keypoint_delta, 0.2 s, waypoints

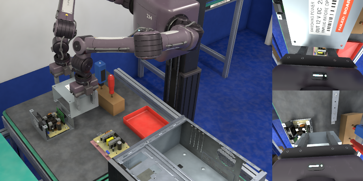R -305 1009 1358, -1 100 1, 79 0 61, 61. L -197 1009 1218, 0 100 -1, 79 1 62, 61. Base. Camera 1183, 1 61 79, 100 -2 0

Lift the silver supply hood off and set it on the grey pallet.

R532507502506499501498500496 L525507511503499505496500499 B500500500
